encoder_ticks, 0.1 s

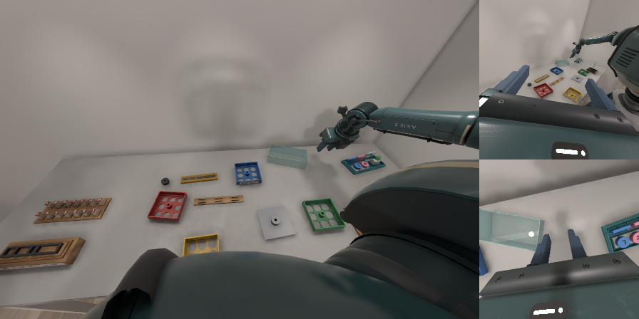R joints 39 93 -58 96 -100 51 27, 417 -564 93, 36 -12 -93, -31 -95 0, 34. L joints -9 42 47 115 -46 90 -53, 318 331 331, 32 -95 -7, -95 -32 -7, 110. Torso joints 384. Base. Head -25 45. Camera 103 -34 534, 64 -30 -71, -42 -91 0
2493,3104,1386,3142,908,2626,2356,34,1943,2529,2585,3357,1522,3077,1445,110,384,0,0,2048,1763,2559

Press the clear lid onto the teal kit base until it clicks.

2490,3102,1385,3131,1023,2557,2069,34,1943,2529,2585,3357,1522,3077,1445,110,384,0,0,2048,1764,2559
